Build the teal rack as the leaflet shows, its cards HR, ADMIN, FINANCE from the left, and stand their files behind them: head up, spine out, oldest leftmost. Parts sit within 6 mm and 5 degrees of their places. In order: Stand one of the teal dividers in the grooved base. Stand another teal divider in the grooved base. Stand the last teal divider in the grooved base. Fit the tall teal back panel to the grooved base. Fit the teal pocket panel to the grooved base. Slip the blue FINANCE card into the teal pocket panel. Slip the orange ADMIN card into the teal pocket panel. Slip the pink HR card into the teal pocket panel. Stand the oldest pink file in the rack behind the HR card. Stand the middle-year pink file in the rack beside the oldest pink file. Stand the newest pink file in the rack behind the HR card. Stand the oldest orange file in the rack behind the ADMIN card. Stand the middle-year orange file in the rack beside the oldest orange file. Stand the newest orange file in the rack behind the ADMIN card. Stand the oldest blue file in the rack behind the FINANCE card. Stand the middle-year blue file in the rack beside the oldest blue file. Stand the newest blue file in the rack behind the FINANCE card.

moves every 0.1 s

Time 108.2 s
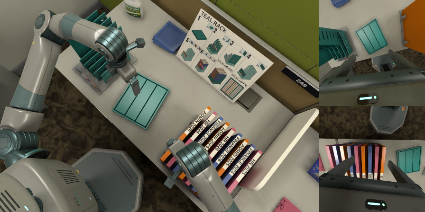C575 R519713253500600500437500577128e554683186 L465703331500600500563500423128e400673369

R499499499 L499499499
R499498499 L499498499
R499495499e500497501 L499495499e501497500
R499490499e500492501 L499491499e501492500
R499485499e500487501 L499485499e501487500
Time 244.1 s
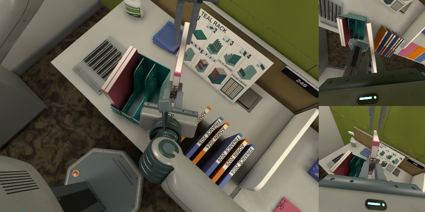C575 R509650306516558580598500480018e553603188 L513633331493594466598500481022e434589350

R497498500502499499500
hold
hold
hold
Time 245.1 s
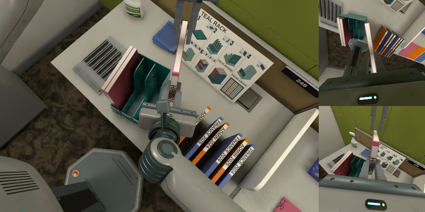C575 R509650306515558580598500481018e553604188 L513633331493594466598500481022e434589350

hold
L498506497500500500508
L497513495
L497517494
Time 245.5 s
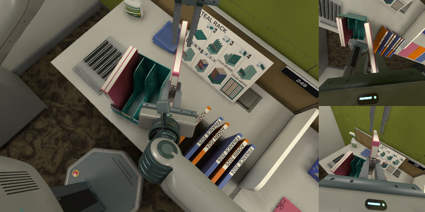C575 R508650306515558580598500481018e553604188 L513636331493594466598500481030e434590350

L497515494
L498510495
hold
hold
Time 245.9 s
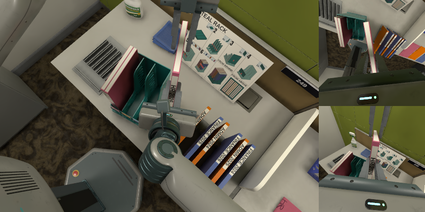C575 R509650306515558580598500481018e553604188 L513639329493594466598500481030e433593352

hold
L498499499
hold
L498499499500499500470
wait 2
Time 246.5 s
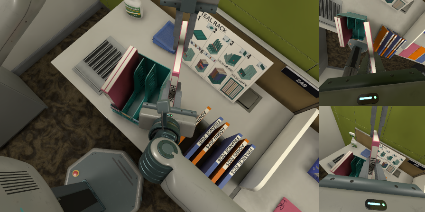C575 R509650306515558580598501481018e553604188 L513639329493594466598501481017e433593352

hold
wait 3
R499498500500500499514
R499498500500500499506
hold
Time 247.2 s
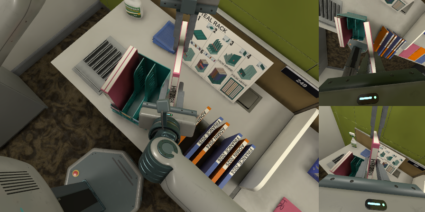C575 R509649306515558580598500481024e553604188 L513640329493594467598501482018e433593352

R498500499
hold
R498500499
R498499498
R497495493
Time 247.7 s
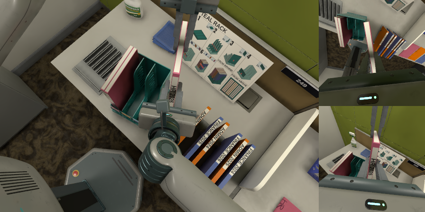C575 R509649306515557580598500481024e553604188 L513640329493594467598501482018e433593352

R496489485
R494480473
R493475464e499480468 L497496499
R495480464498501501500 L492492500501502499500
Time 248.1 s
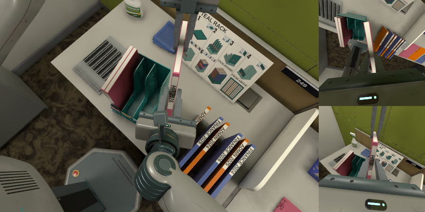C575 R507645299515557581598500481024e553600182 L513640329493594467598501482018e433593352

R500491470495502501500 L485486501502503499500
R510511480490504503500 L473476504505506498500
R519529488486507504500 L462467507507508498500
R526542491482509505500e501502505 L451466510509510498500
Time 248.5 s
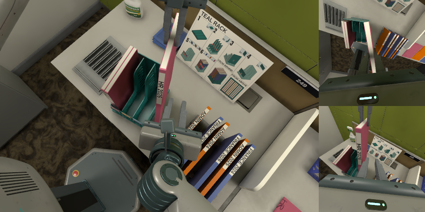C575 R511648291517566573597501476024e552597176 L504632331494597475597500475018e427588355

R529548491480510505500e500502510 L442473510509511497500e455480519
R531548490479510506500e500503513 L437484510510511497500e447487522
R531549489479510506500e501506515 L434494511510512496500e443494523
R530549489479510507500e501508517 L436509510510512496500e443504523
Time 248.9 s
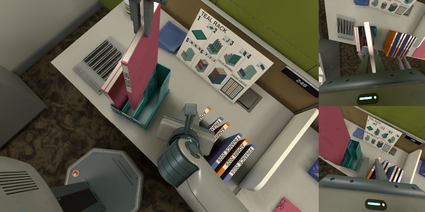C575 R522664288519583553594501465024e553598179 L484628335496599489592500462018e409582361

R530549488479510508500e501510519 L440521510509512496500e445512522
R531548489480510508500e501513520 L447528509508510497500e451516519
R531548489480510509500e501515522 L455528509506508498500e458517515
R530548488481510509500e500518524 L467521507504505499500
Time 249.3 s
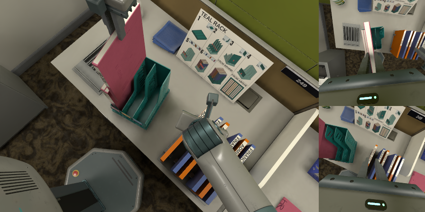C575 R533681284515594530589501454024e553601185 L467637338500600499588500452018e391586368

R530547488481510510500e500520524 L477513505
R529547488482510511500e499522527 L488505503
R529546488482510511500
R529546488482510512500
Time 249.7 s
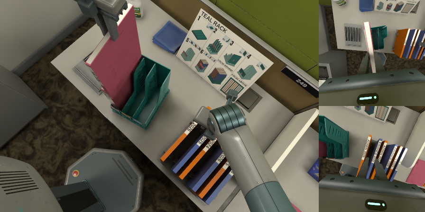C575 R543697281504600507583501444024e553608193 L463640340500600500587500451018e385589370

R528546489483510512500 L499498498
R528545489483510512500
R526544490484510512500
R522543491486509510500
